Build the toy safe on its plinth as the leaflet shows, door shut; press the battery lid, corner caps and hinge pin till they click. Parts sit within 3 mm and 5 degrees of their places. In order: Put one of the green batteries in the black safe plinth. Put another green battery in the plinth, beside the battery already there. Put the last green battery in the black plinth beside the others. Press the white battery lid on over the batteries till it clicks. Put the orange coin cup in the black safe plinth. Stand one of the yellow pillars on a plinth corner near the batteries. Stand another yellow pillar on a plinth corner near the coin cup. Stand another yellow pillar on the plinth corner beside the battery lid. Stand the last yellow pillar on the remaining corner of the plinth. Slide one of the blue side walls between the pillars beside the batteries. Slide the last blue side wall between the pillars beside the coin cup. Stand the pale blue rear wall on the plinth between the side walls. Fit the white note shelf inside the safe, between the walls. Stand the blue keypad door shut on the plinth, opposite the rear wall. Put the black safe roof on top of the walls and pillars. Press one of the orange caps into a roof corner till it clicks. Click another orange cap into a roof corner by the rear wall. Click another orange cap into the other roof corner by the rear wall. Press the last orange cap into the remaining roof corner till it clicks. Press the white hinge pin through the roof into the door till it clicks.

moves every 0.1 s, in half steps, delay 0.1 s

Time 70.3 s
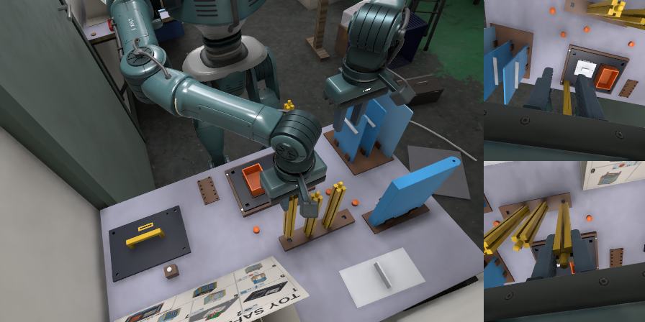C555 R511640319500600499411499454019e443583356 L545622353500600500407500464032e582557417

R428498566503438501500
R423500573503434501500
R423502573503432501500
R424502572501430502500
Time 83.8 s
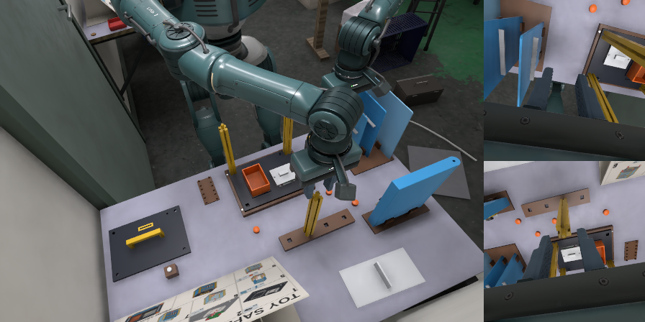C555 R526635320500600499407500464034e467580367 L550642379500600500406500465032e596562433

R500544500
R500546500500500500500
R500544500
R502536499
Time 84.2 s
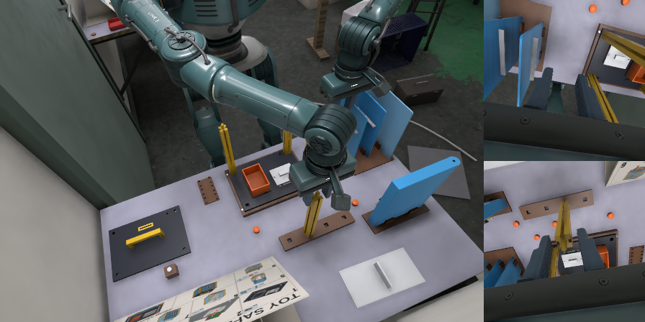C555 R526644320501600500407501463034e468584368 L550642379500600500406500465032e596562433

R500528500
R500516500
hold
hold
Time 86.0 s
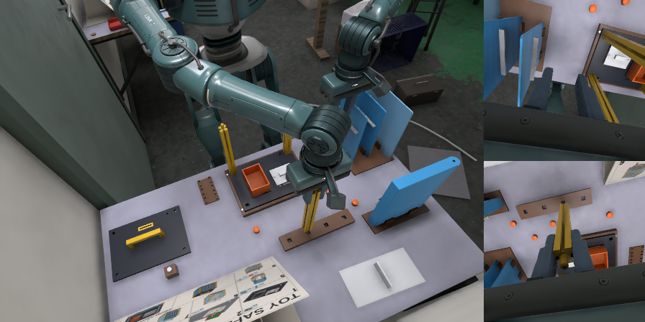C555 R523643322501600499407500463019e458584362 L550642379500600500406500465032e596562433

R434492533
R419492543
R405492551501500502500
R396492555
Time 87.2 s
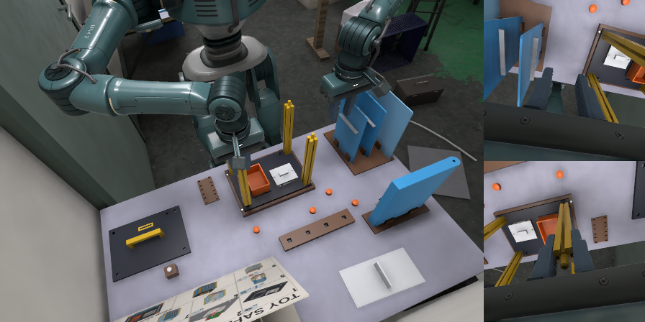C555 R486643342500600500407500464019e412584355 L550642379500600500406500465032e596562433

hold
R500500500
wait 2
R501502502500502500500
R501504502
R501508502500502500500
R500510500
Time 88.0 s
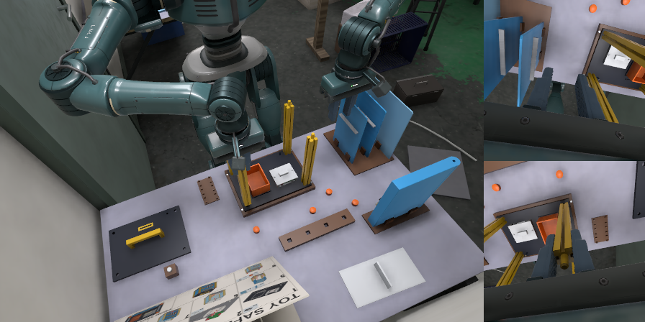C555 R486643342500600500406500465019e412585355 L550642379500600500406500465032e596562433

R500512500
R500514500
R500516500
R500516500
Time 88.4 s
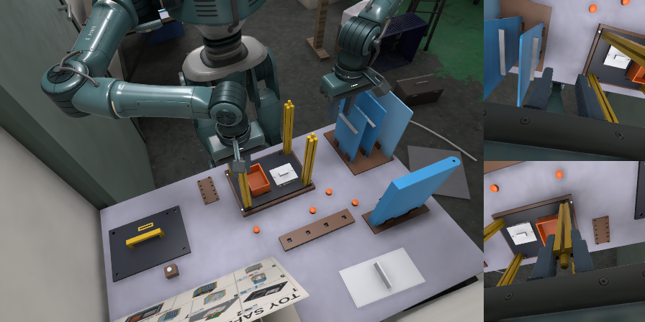C555 R486646342500600500406500465019e412586355 L550642379500600500406500465032e596562433

hold
hold
R500502500
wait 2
R500502500500500500512
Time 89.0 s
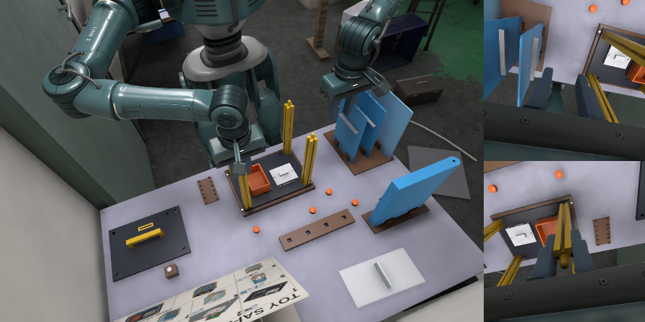C555 R486647342500600500406500465019e412587355 L550642379500600500406500465032e596562433

hold
hold
hold
R500492500 L504498503502500499492
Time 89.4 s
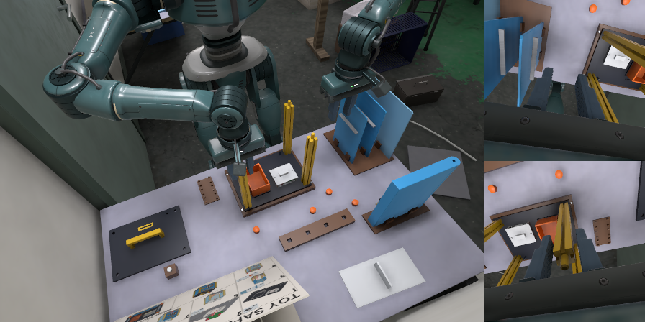C555 R486648342500600500406500465031e412587355 L550642379500600500406500465032e596562433

R500478500 L513494509
R500458500 L528488520
R500438500 L546480533501500497500
R500430500 L550480537500500496500
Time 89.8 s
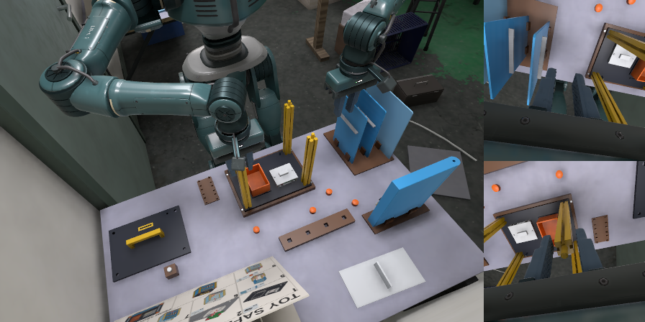C555 R486640342500600500406500465031e412583355 L555640383501600501407501464024e599562439

R499432498 L542486530
R496450493e497470499 L528498520501500497500
R490472480 L516508510
R480498461500502500500 L507512505502500499500
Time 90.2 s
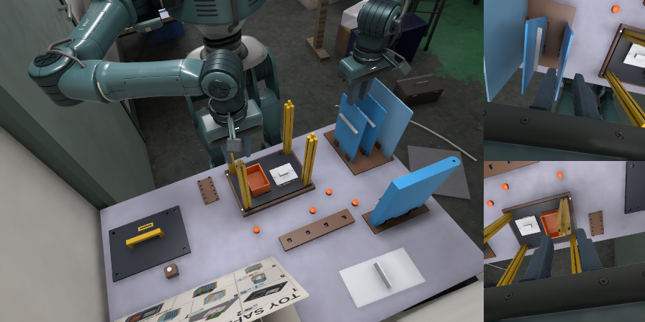C555 R485629340500600499406500465031e412577355 L562638388503600501407503464024e603562446

R468520438500504500500 L501508502
R458534422500504500500
R453536412500504500500
R455536415500504500500
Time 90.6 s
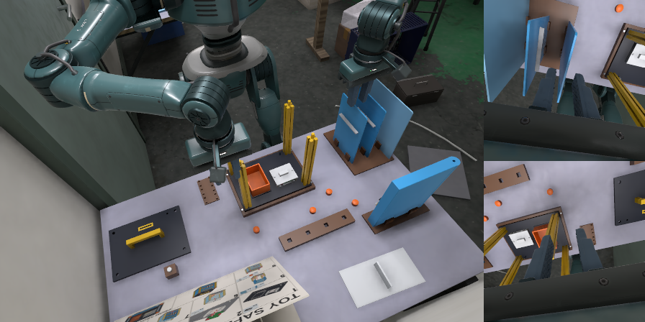C555 R477634325500600500405500468031e409580356 L562640388503600501407503464024e603562445

R463532427500504500500
R474530448
R486528471498502501500
R494522488
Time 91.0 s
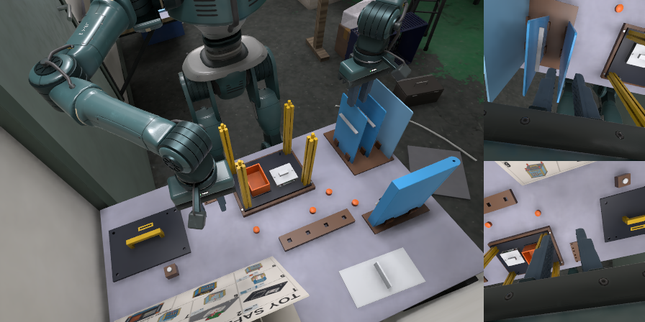C555 R471641314500600500405500470031e409583356 L562640388503600501407503464024e603562445

hold
hold
R501500502
hold
hold
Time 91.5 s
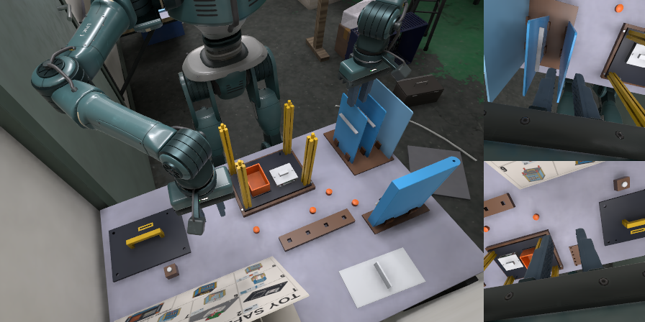C555 R471642313500600500405499470031e409583356 L562639388503600501407503464024e603562445

hold
L500512500502500499500
L500524500
L500536500e495506487
L500544500
L502548499
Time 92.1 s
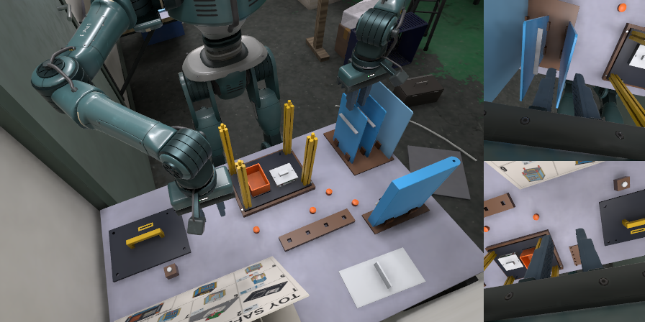C555 R471642313500600500405499470031e409583356 L562645388503600502407504465024e602564443

L500546500
L500538500
L500530500
L500516500
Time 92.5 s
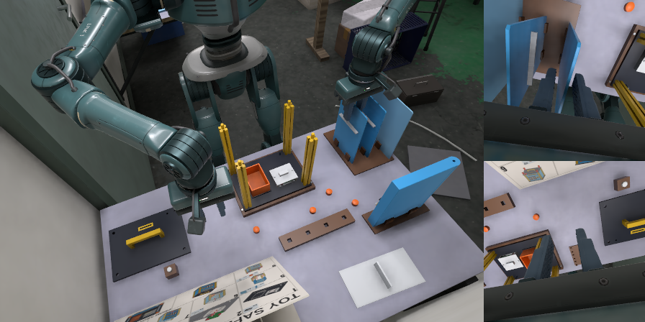C555 R471642313500600500405499470031e409583356 L562654388503600502407504465024e602568441

hold
hold
L500500500500500500476
hold
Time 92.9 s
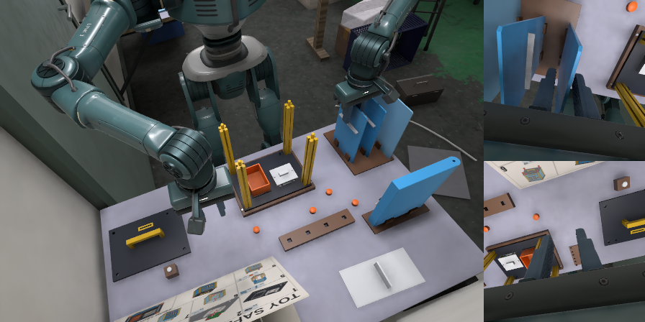C555 R471642313500600500405500470031e409583356 L562655388503600502407504465023e602568441

hold
hold
hold
hold
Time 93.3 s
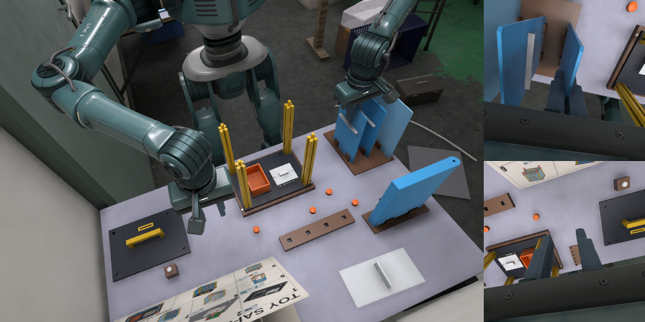C555 R471642313500600500405499470031e409583356 L562655388503600502407504465003e602568441

L500484500
L500466500
R500500500 L500440500
L500422500e499462516
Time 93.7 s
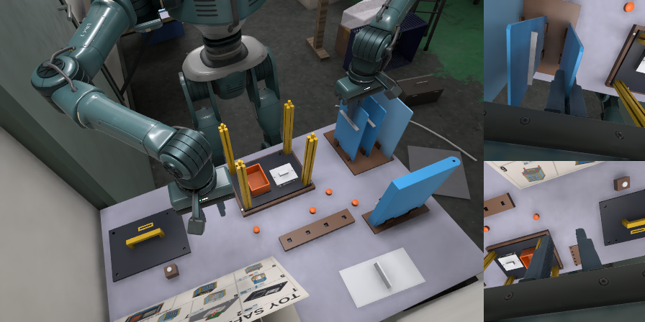C555 R471642313500600500405499470031e409583356 L562649388503600502407504465003e602566443

L500402500
L497392499
L487388496
L473390491500500500500
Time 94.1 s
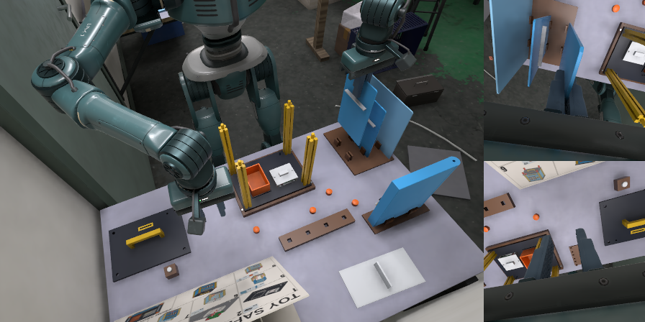C555 R471642313500600500405499470031e409583356 L561627388503600502407504464003e602557447

L452400484498500501500e474450480
L433414478e466450464
L417428473496500500500e455450451
L406438469494500501500
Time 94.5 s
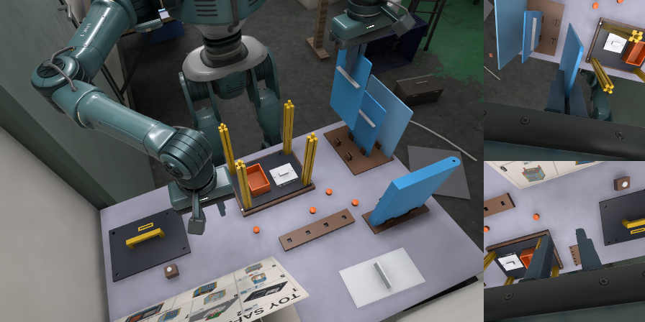C555 R471642313500600500405499470031e409583356 L548608383503600500407503464003e595547440

L401442469
L404446470496500502500
L420456475496500502500
L438470480495500503500e457474473
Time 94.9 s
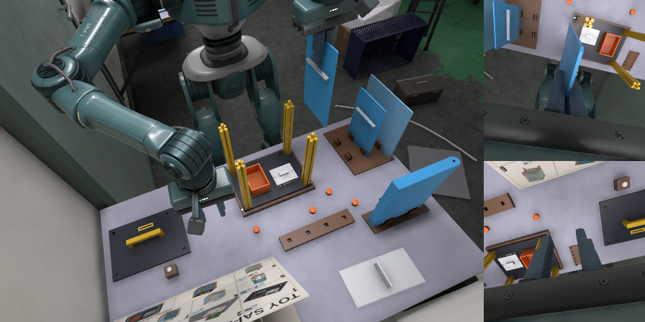C555 R471642313500600500405499470031e409583356 L529597377503600497407502464003e583539429

L462490488496500502500
L483508493
L496510497
hold
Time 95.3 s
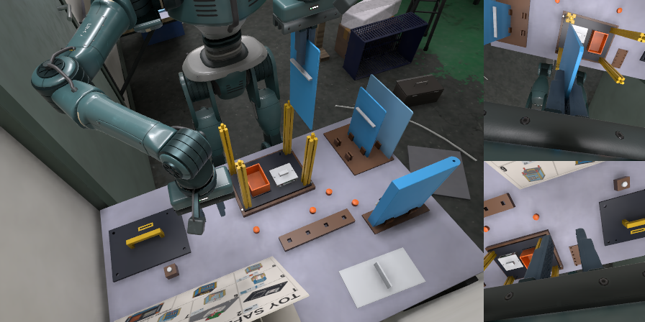C555 R471642313500600500405499470031e409583356 L523597375502600496407500464003e579538426

L500500500
hold
hold
L500506500
L501512497500502500500
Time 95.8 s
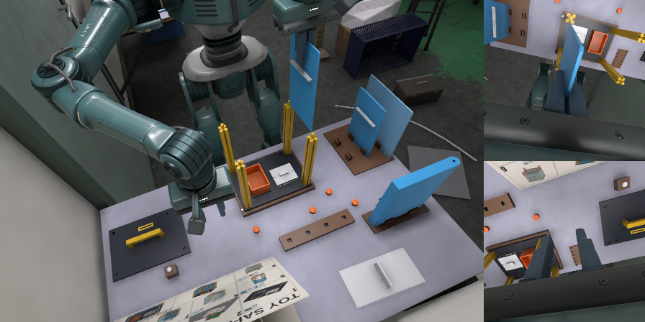C555 R471642313500600500405500470031e409583356 L523597375502600496407500464003e580538426

L501512497
L500510500
L499510503
L499510503
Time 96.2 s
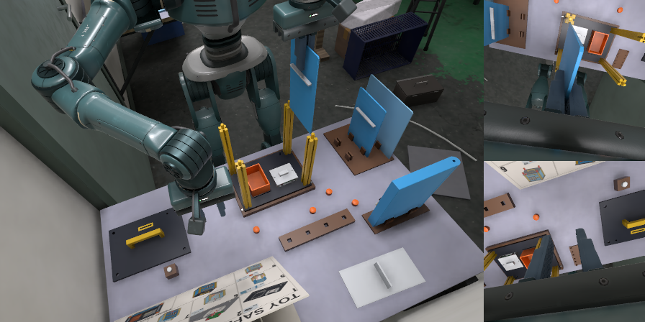C555 R471642313500600500405500470031e409583356 L523600375502600496406500465003e580539425

L501510502
L500512500
L500508500
hold
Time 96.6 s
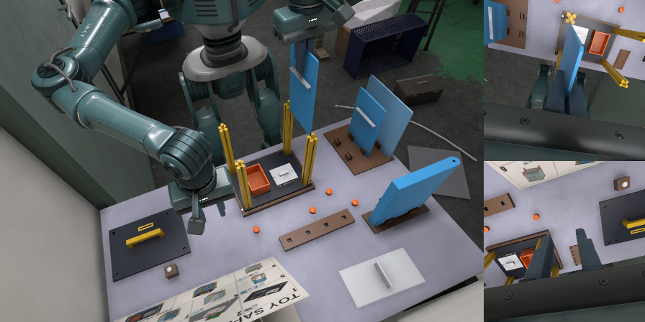C555 R471642313500600500405499470031e409583356 L523602375502600496406500465003e580540425

hold
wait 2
L502514495503500501500
L504528491505500502500
L504548489506500504500
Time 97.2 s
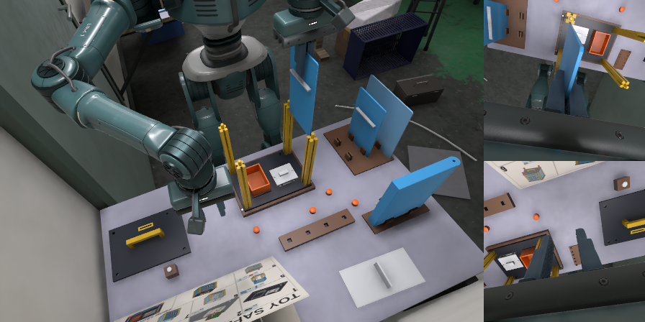C555 R471642313500600500405500470031e409583356 L524605374501600498406500465003e580542424

L502562490505500502500
L502580495e501532479
L502594499e501534479
L500600500e501540479
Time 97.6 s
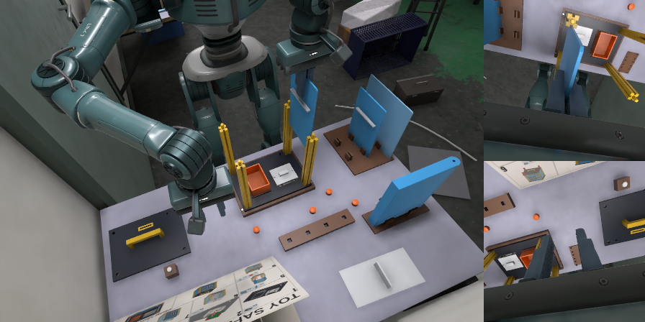C555 R471642313500600500405500470031e409583356 L524621373501600500406501465003e580549419

L500602500e500546478
L500600500e497550477
L500596500e496546479
L500578500e494536483
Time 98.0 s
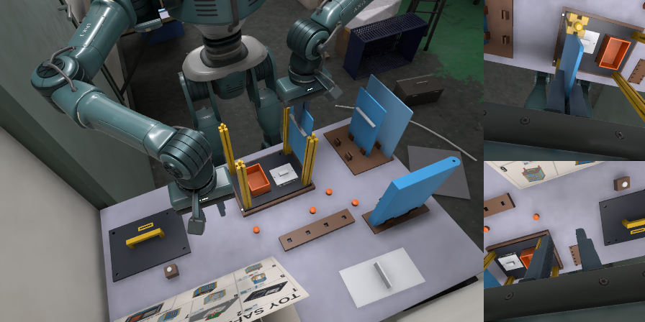C555 R471642313500600500405499470031e409583356 L524642373501600500406501465003e580559415

L500556500
L500534500
L500522500
L500510500
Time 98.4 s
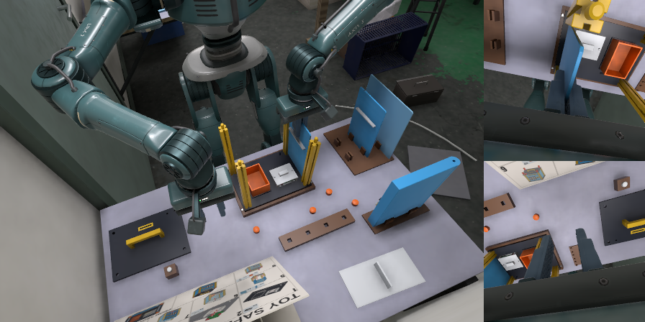C555 R471642313500600500405499470031e409583356 L524651373500600500406500465003e579563413

L500504500
hold
hold
L500502500500500500517
hold
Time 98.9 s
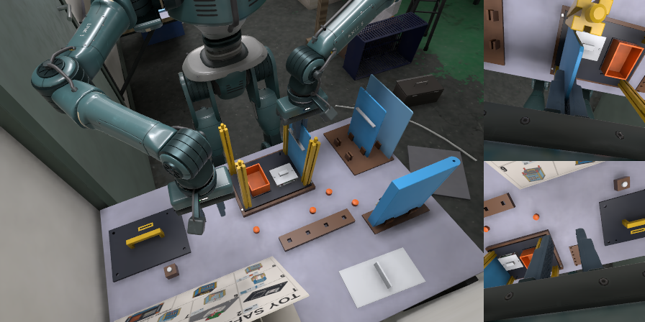C555 R471642313500600500405499470031e409583356 L524652373500600501406501465008e579563412

hold
hold
R497494495 L500490500
R494484488 L500474500
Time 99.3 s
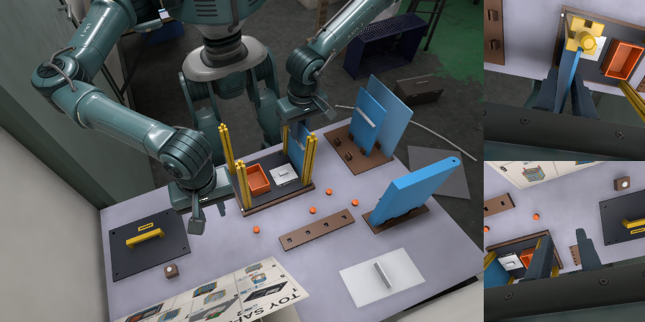C555 R471642313500600500405499470031e409583356 L524651373500600500406501465020e579563412

R486468476 L500454500
R477448460 L500434500
R472434449 L503430501500500500504e507460519
R468430447 L504440503e504464516
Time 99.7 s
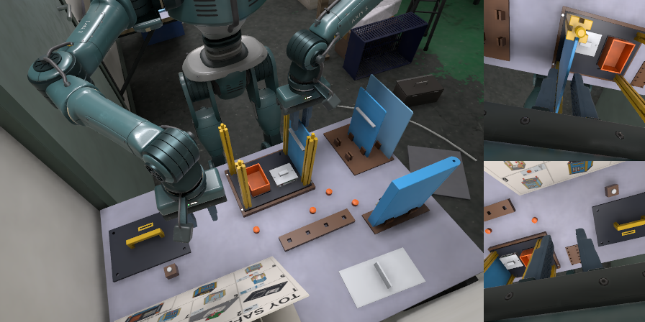C555 R467632305500600500405500470031e411579355 L524639373500600500406500465024e580557415

R473440455 L517462507
R481456467 L539484514
R490476480 L566498525
L591504534502500499500
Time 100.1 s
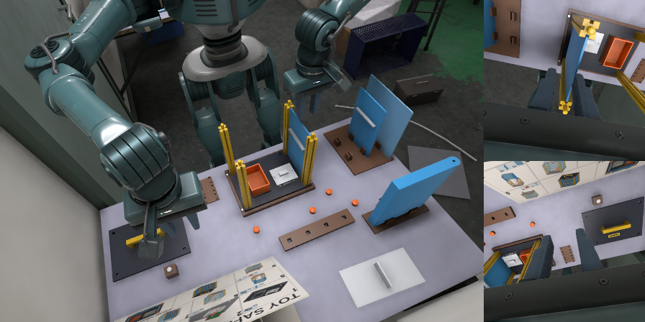C555 R462622298500600500405500470031e414574355 L532634376500600500406500465024e586555422

L606506541501498497500e562504578
R500500500 L611508542e560508586
L611506542501500497500e554512589
L611506542e545516589
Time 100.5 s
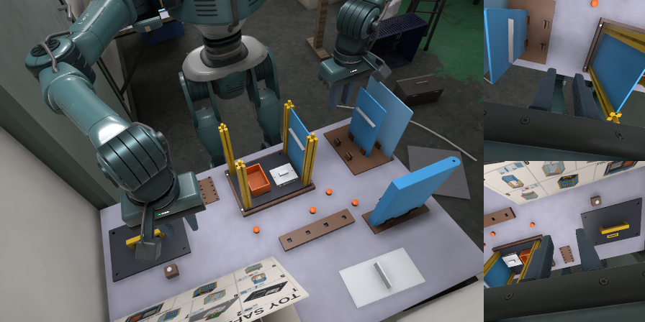C555 R462622298499600500405499470031e414574355 L555635385502600501407502464024e599557440

L600506539501500497500e535514583
L587508534
L562512525501500497500
L536520513
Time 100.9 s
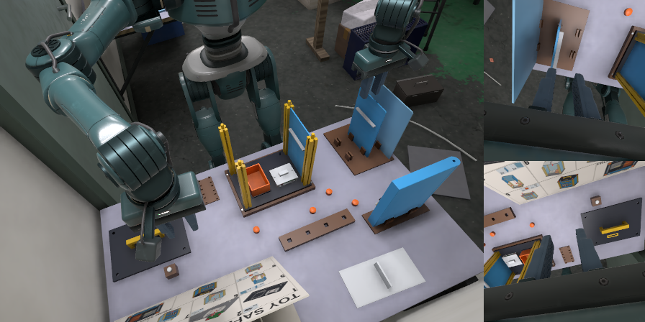C555 R462622298499600500405499470031e414574355 L573637392502600501407502464024e605561455

L515518503e505516506
L504510500
hold
hold
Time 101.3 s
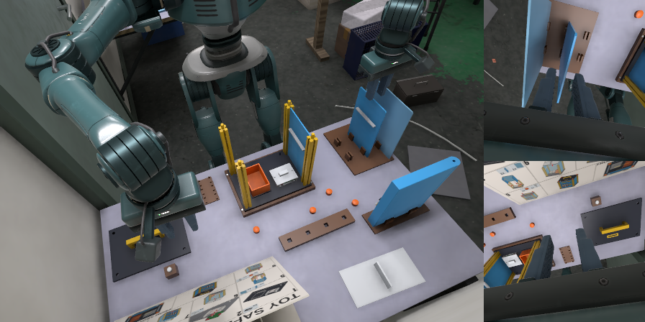C555 R462622298499600499405499470031e414574355 L575640393503600501407503464024e606563456

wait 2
L500510500502500499500
L500522500503500501500
L500536500
L500544500
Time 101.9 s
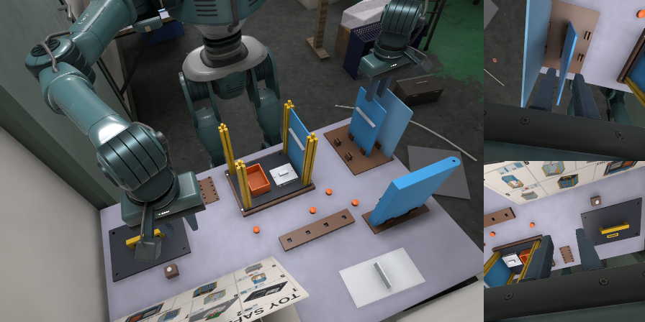C555 R462622298499600500405499470031e414574355 L575643393503600502407503464024e606564455

L501548502
L500548500e503532492
L500540500
L500530500
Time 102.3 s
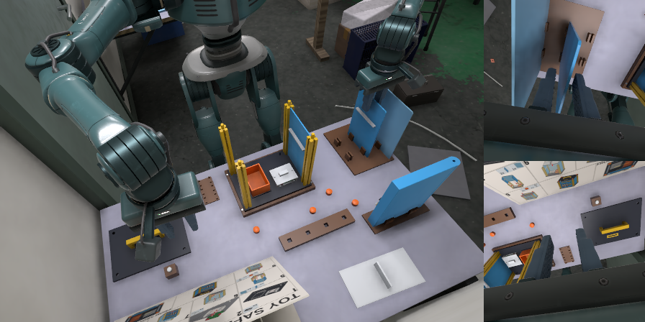C555 R462622298499600499405499470031e414574355 L575653393503600503407503465024e606570453

L500514500
hold
L500500500
L500500500500500500476
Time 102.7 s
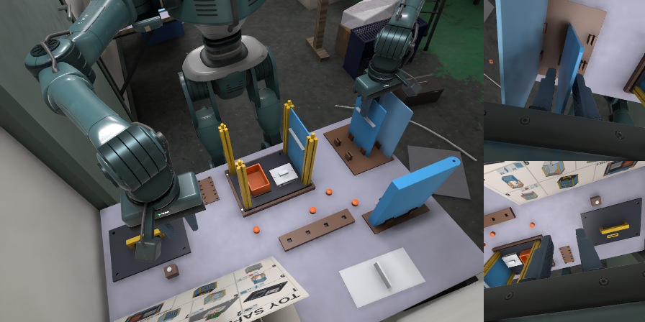C555 R462622298499600500405499470031e414574355 L575655393503600502407503464024e606570452

hold
hold
hold
hold
